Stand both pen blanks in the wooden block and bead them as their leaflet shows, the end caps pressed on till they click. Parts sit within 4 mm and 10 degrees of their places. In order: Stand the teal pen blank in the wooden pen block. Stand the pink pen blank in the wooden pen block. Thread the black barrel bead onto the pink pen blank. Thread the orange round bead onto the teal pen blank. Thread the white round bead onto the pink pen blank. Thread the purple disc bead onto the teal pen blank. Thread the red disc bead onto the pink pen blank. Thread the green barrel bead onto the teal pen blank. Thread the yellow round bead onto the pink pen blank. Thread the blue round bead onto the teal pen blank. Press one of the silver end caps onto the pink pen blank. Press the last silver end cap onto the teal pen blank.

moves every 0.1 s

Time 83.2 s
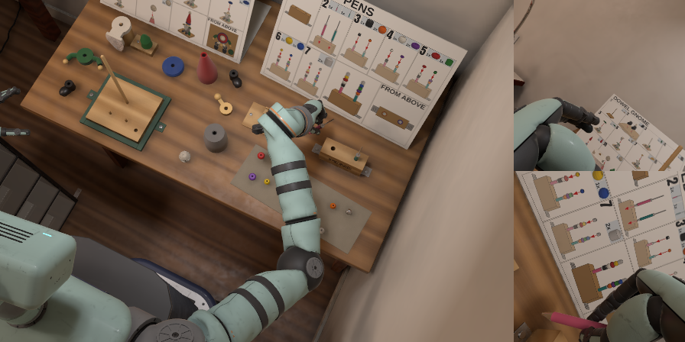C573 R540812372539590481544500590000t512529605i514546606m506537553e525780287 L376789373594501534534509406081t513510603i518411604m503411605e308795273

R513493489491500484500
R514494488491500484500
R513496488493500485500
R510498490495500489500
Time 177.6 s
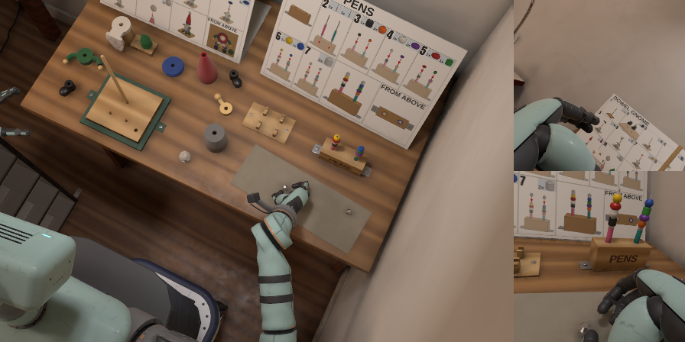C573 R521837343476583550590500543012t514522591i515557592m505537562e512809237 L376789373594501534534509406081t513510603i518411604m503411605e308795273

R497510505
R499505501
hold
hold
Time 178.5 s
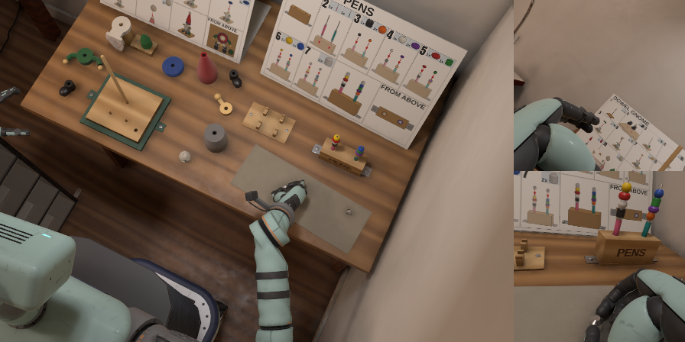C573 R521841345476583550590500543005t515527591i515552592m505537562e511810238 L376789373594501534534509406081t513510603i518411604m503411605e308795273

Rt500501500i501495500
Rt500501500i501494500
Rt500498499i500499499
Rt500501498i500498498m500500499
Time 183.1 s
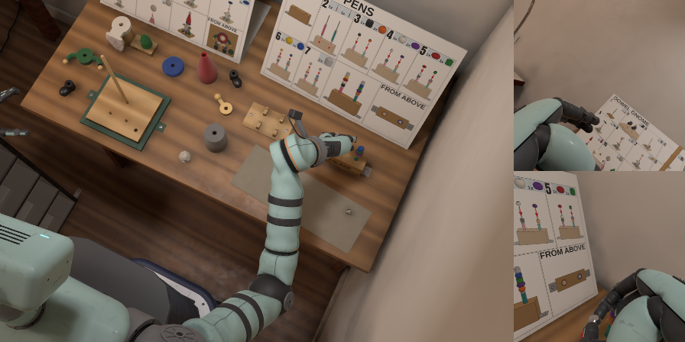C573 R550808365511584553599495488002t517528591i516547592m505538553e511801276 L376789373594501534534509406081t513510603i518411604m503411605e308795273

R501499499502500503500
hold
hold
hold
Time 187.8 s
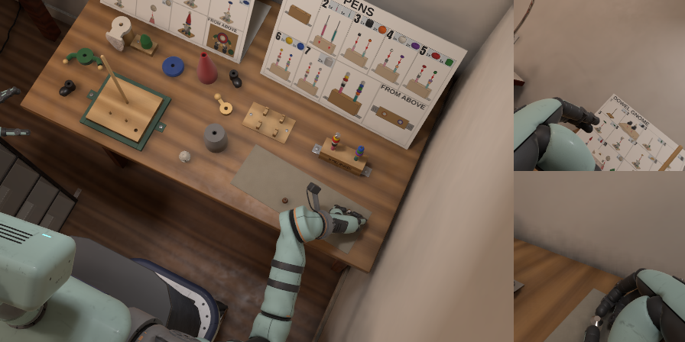C573 R559841329524582553592500460005t515526591i515551592m505537562e505813245 L376789373594501534534509406081t513510603i518411604m503411605e308795273

Rt500502500i500495500
Rt500502500i500495500
Rt500499499i500499499
Rt500502498i501497498m500500498
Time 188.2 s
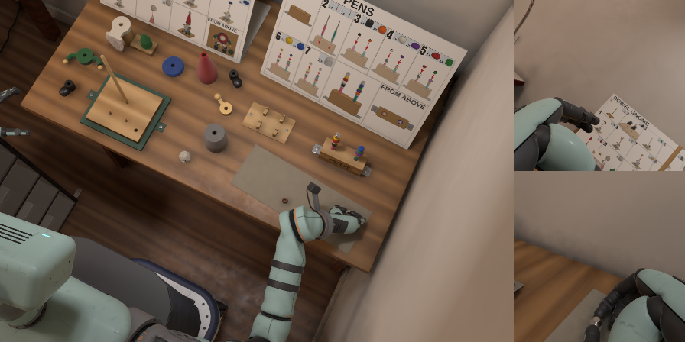C573 R559840329524582553592500460004t515526591i515548592m505537562e505813245 L376789373594501534534509406081t513510603i518411604m503411605e308795273

Rm500500497
R499497500t501505498i501496498
R499492500m500500497e503499500
R500486500m500500497
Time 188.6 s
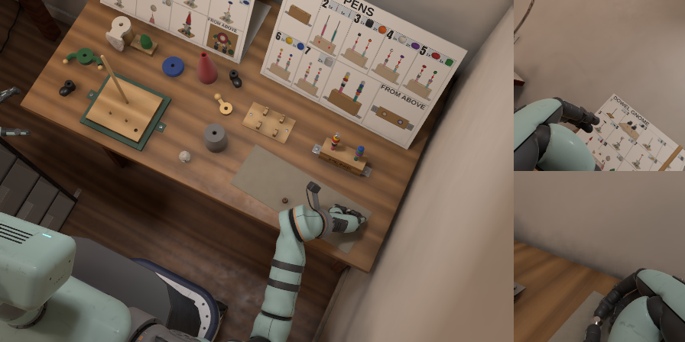C573 R559838330524582553591500460003t515527590i516548592m506537558e505813245 L376789373594501534534509406081t513510603i518411604m503411605e308795273

R501476506500499500500
R502467514500498500500m500500497
R503464522500497500500e509492525
R504463528500496500500e512489529
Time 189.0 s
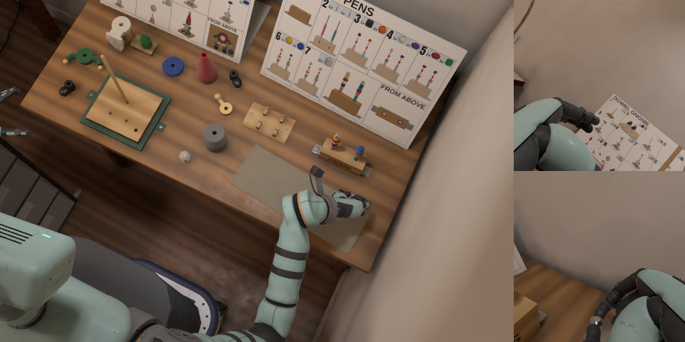C573 R560825337522582553593500463003t515527590i516548592m506537555e507812252 L376789373594501534534509406081t513510603i518411604m503411605e308795273

R504462530500495500500e512487532
R504463529500495500500e510486532
R504464527500496499500e509485530
R503468524500496499500e508485527
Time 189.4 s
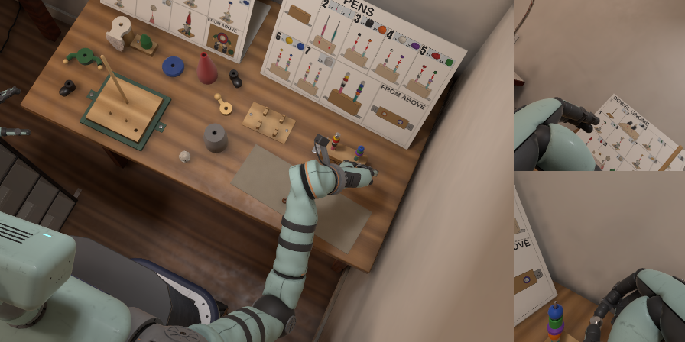C573 R562810350518582554595499469003t515527590i516548592m506537555e512805266 L376789373594501534534509406081t513510603i518411604m503411605e308795273

R502476518e506488520
R501485510501498500500
R500492504
hold
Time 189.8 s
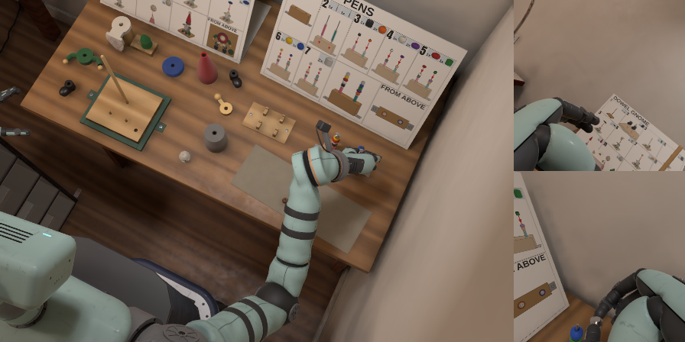C573 R562804355517582555596499472003t515527590i516548592m506537555e514802272 L376789373594501534534509406081t513510603i518411604m503411605e308795273

hold
hold
hold
R502499504
R504500509
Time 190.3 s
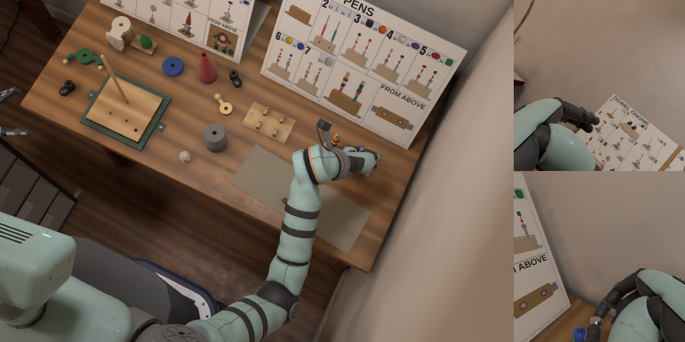C573 R562805356517582555596499472003t515527590i516548592m506537555e514801273 L376789373594501534534509406081t513510603i518411604m503411605e308795273

R504501510
R503501508
R501501503
R500501500
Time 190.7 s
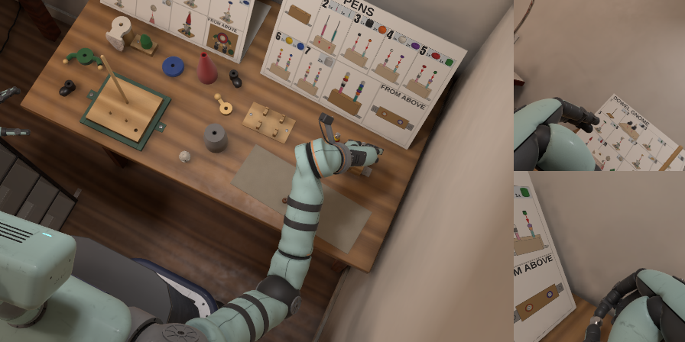C573 R564806359517582555596499472003t515527590i516548592m506537555e514800275 L376789373594501534534509406081t513510603i518411604m503411605e308795273

R500503499
R500504499
R500503499
hold
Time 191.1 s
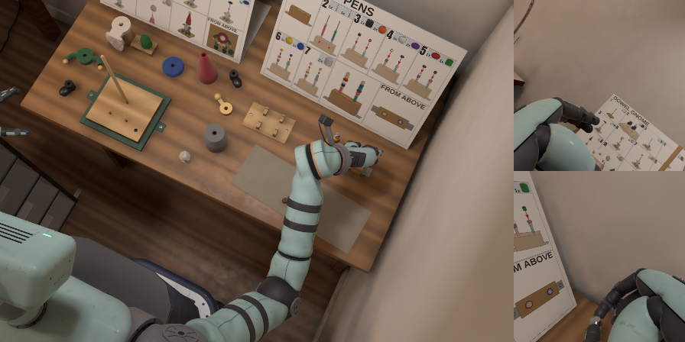C573 R564808359517582555596499472003t515527590i516548592m506537555e514800275 L376789373594501534534509406081t513510603i518411604m503411605e308795273

hold
R499499499499500500500t501505498i501494497m500501500
R499499499498500499500t501511495i502489493
R500500499t502518491i503483489
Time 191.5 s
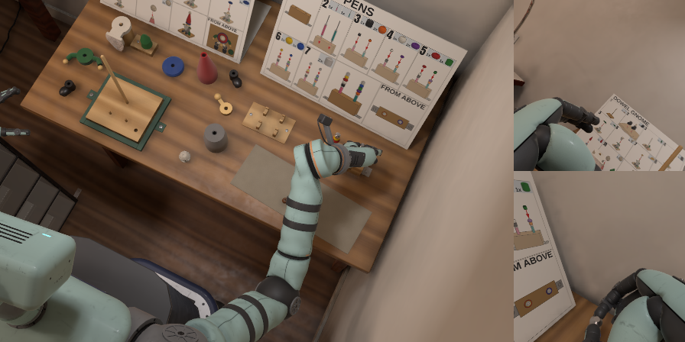C573 R563808359517582554596498472003t515527590i516548591m506537555e514800275 L376789373594501534534509406081t513510603i518411604m503411605e308795273

R501501498t502519489i504482487m500500499
R500503498t502520489
R500504499499500499500m500500498
R501505499498500499500
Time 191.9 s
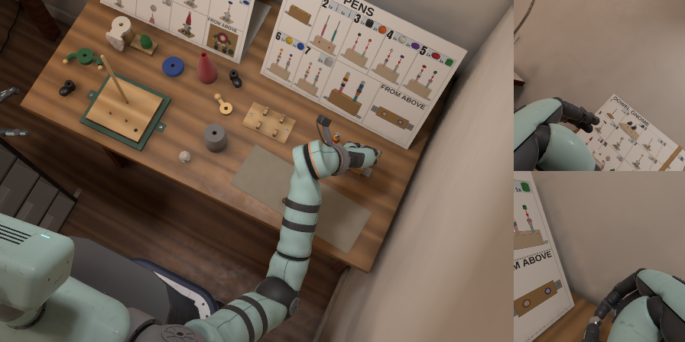C573 R563808359519583553596496472003t516527590i515548591m506537553e514800275 L376789373594501534534509406081t513510603i518411604m503411605e308795273

R501505500498500499500
R500505500498500499500
R501505500498501499500
R501502500500501501500
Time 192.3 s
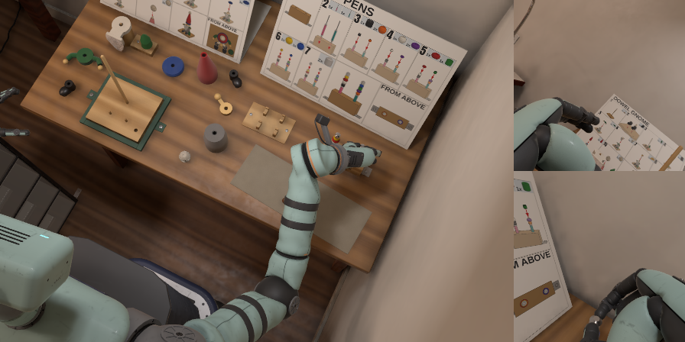C573 R563808359520583551596494472003t517527590i515547591m506537553e514800275 L376789373594501534534509406081t513510603i518411604m503411605e308795273

R501500500503500503500
hold
hold
hold
R500498499
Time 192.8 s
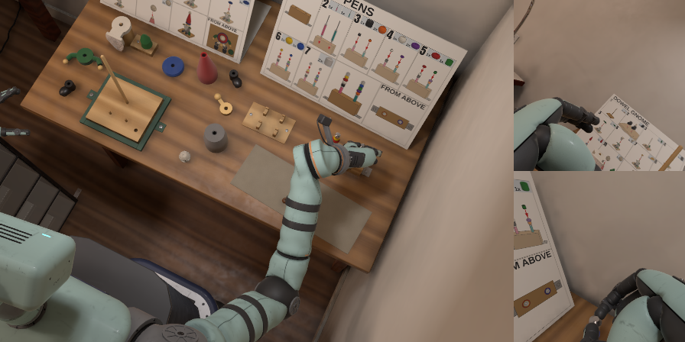C573 R564808359518583553596497472003t516527591i515547591m506537553e514800275 L376789373594501534534509406081t513510603i518411604m503411605e308795273

hold
hold
hold
hold
Rt500513493i503487493
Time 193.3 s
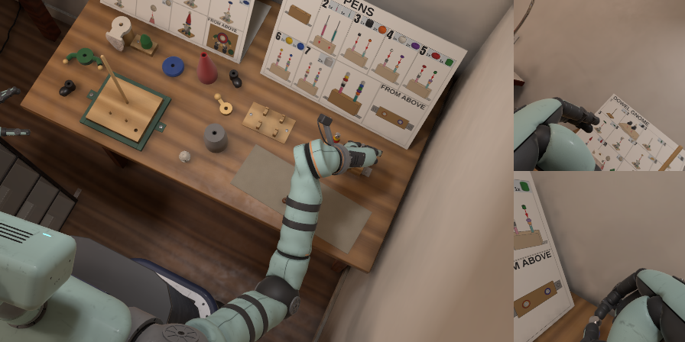C573 R564808359518583553596497472002t516527591i515548592m506537553e514800275 L376789373594501534534509406081t513510603i518411604m503411605e308795273

Rt500503499i501497499
Rt500499500i500501500
Rt500498500i500502500
Rt500498500i499502500
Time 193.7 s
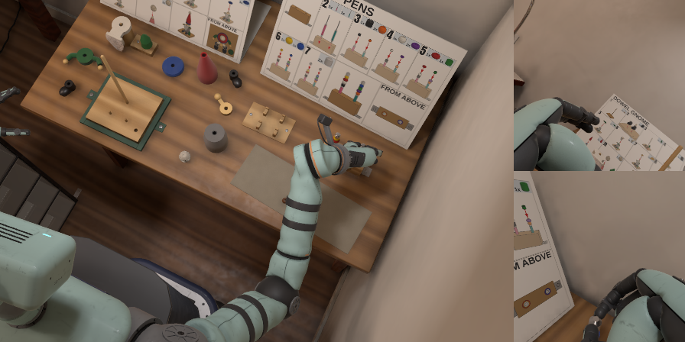C573 R564808359518583553596497472005t516526591i515549592m506537553e514800275 L376789373594501534534509406081t513510603i518411604m503411605e308795273

Rt500497500i499503500
Rt499493501i499508500m500499502
Rt499492499i499511499m500500505
Rt498494499m500500505
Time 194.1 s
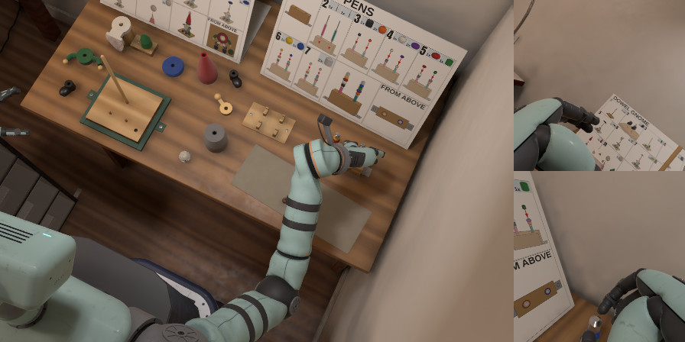C573 R564808359518583553596497472016t515519591i514558592m506537556e514800275 L376789373594501534534509406081t513510603i518411604m503411605e308795273

Rm500500505
Rt499500500m500500505
hold
R499498497
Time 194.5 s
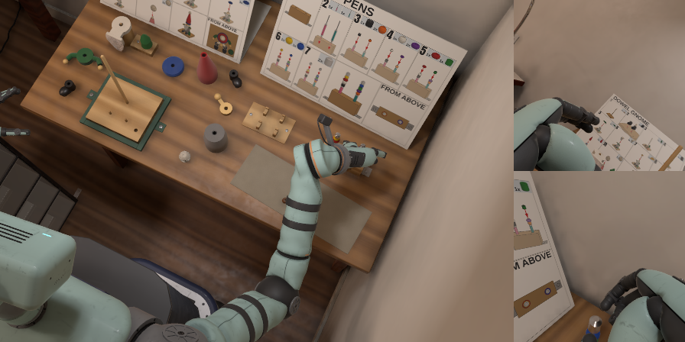C573 R564808359518583553596497472018t514518591i514561591m506537561e514800275 L376789373594501534534509406081t513510603i518411604m503411605e308795273

R497497490m500500501
R492493484
R483487479
R474481477
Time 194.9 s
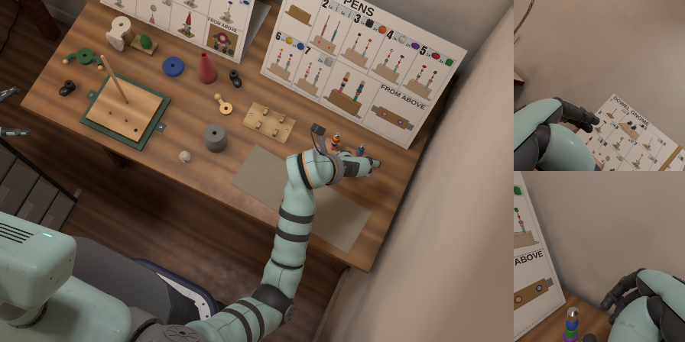C573 R558804352518582554596497472018t514518591i514561591m506537562e511804272 L376789373594501534534509406081t513510603i518411604m503411605e308794273

R465476480e479513501
R464476485e478510507
R472482490
R483489494
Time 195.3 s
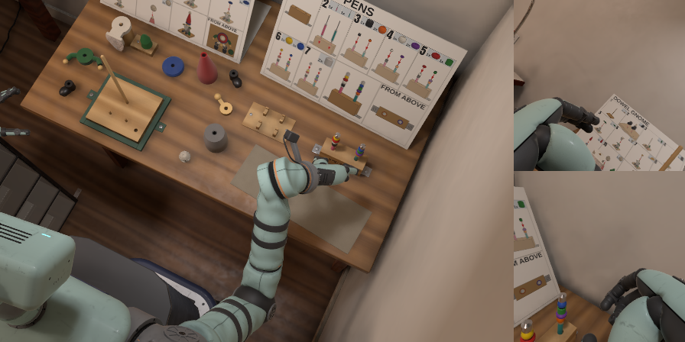C573 R545796346518582554596497472018t514518591i514561591m506537562e502809273 L376789373594501534534509406081t513510603i518411604m503411605e308795273

R493494497
hold
hold
hold
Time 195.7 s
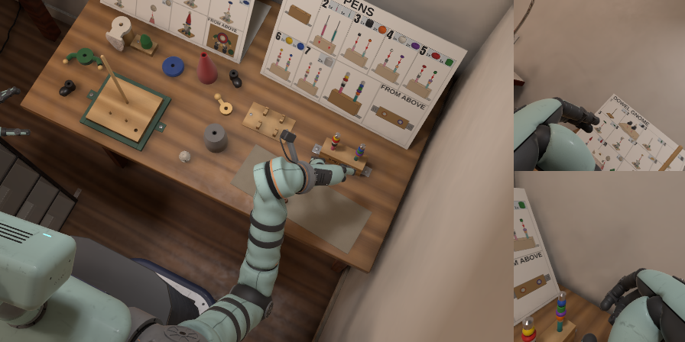C573 R544795346518583553596497472018t514518591i514561591m506537562e500809274 L376789373594501534534509406081t513510603i518411604m503411605e308795273

hold
hold
hold
hold
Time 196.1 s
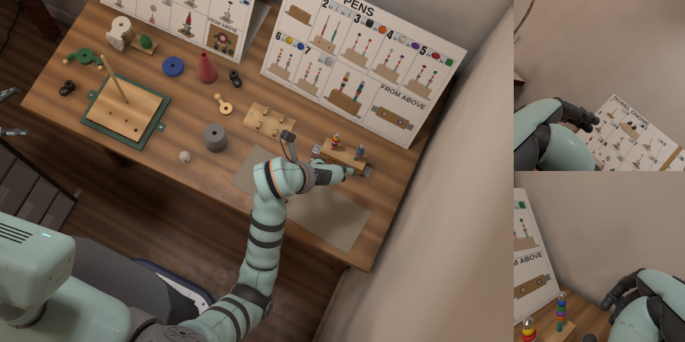C573 R544795346518583553596497472018t514518591i514561591m506537562e500809274 L376789373594501534534509406081t513510603i518411604m503411605e308795273

hold
hold
hold
hold
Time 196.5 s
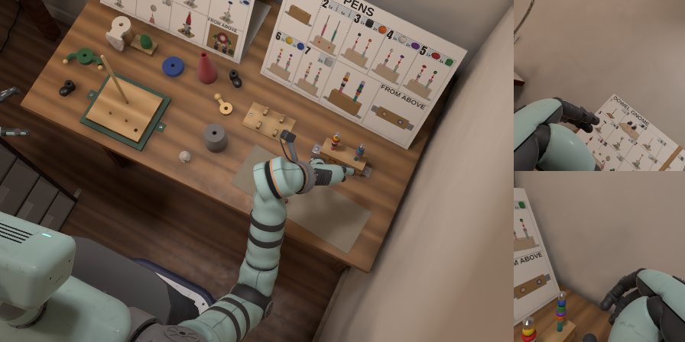C573 R544795346518583553596497472018t514518591i514561591m506537562e500809274 L376789373594501534534509406081t513510603i518411604m503411605e308795273

done
